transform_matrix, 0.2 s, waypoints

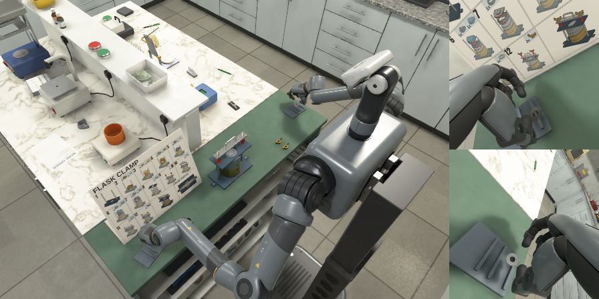R 558 -515 943, -2 -23 -97, 100 -5 -1, 17, tips 17 23 108, 26 70 109, 6 44 75, -13 40 67. L 446 511 944, 0 0 -100, -98 -21 0, 17, tips 17 -23 107, 26 -70 109, 6 -44 75, -13 -40 67. Base. Camera -144 700 2180, 46 -44 -78, -69 -72 0
right matrix: 0.042 0.999 -0.024 0.558 0.973 -0.046 -0.226 -0.515 -0.227 -0.013 -0.974 0.943; gripper: 0.017; thumb: 0.017 0.023 0.108; index: 0.026 0.070 0.109; middle: 0.006 0.044 0.075; ring: -0.013 0.040 0.067
left matrix: 0.214 -0.977 -0.001 0.446 -0.977 -0.214 -0.001 0.511 0.001 0.001 -1.000 0.944; gripper: 0.017; thumb: 0.017 -0.023 0.107; index: 0.026 -0.070 0.109; middle: 0.006 -0.044 0.075; ring: -0.013 -0.040 0.067
base: 0.000 0.000 0.000

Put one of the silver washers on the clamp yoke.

right matrix: 0.043 0.999 -0.021 0.558 0.972 -0.047 -0.229 -0.519 -0.230 -0.010 -0.973 0.942; thumb: 0.018 0.023 0.107; index: 0.026 0.071 0.109; ring: -0.013 0.040 0.066
left matrix: 0.211 -0.977 -0.005 0.446 -0.977 -0.211 -0.006 0.511 0.005 0.007 -1.000 0.944; index: 0.026 -0.069 0.109; ring: -0.013 -0.040 0.066
base: 0.000 0.000 0.001
